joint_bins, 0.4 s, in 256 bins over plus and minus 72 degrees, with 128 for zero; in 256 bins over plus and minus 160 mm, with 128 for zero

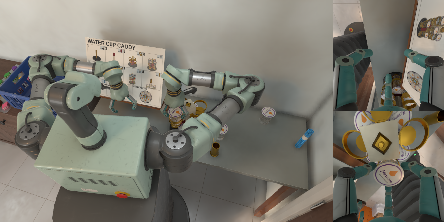R joints 81 44 -85 133 -134 115 54, 363 -175 992, 0 0 -100, -100 7 0, 63, tips 0 -39 146, 35 20 146, -34 19 146. L joints 88 28 -97 119 -127 101 79, 405 88 967, 0 0 -100, 94 33 0, 82, tips 0 49 146, 42 -24 146, -43 -25 146. Torso joints 430. Base. Camera -232 -266 1859, 56 13 -82, 12 -99 -7

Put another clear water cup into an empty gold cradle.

128 128 128 128 128 128 128 131 128 124 128 131 130 129 124 130 129 128 128 128 128 128 128 128 147 128 128 128 128 128 128 128 128 128 128 128 128 128
